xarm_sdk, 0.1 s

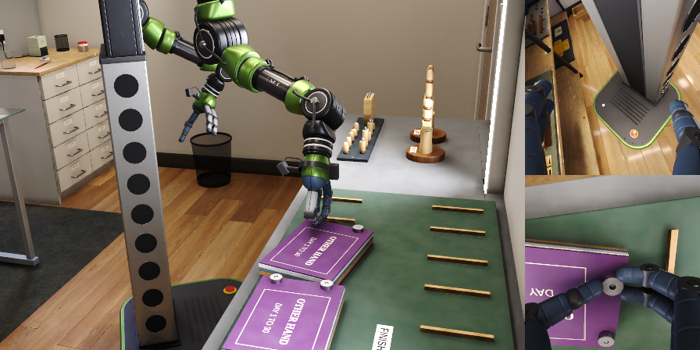R 240 -617 50, 1 1 -100, 52 85 1, 14, tips 0 -18 129, 12 13 131, -12 14 131. L 79 134 35, -36 -61 -70, -58 74 -35, 126, tips 0 75 145, 12 -74 147, -12 -74 147. Base. Camera -107 -1707 612, 20 91 -37, 97 -23 -4
right.set_servo_cartesian([240.5, -617.3, 50.4, 179.3, 0.3, 148.4])
right.set_gripper_position(95)
right.move_thumb(0.0, -17.9, 128.8)
right.move_index(11.5, 12.5, 130.7)
right.move_middle(-11.5, 14.1, 131.4)
left.set_servo_cartesian([78.9, 134.0, 35.1, -153.5, -38.4, -159.2])
left.set_gripper_position(850)
left.move_thumb(0.0, 75.2, 145.4)
left.move_index(11.5, -74.1, 146.5)
left.move_middle(-11.5, -74.1, 146.5)
base.move(0.0, 0.0, 0.0)

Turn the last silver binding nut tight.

right.set_servo_cartesian([239.7, -618.1, 50.8, 179.5, -0.2, 114.9])
right.set_gripper_position(0)
right.move_thumb(0.0, -13.4, 126.6)
right.move_index(11.5, 9.7, 129.0)
right.move_middle(-11.5, 7.1, 128.4)
left.set_servo_cartesian([79.0, 133.7, 35.1, -153.6, -38.4, -159.1])
base.move(0.1, -0.2, 0.0)
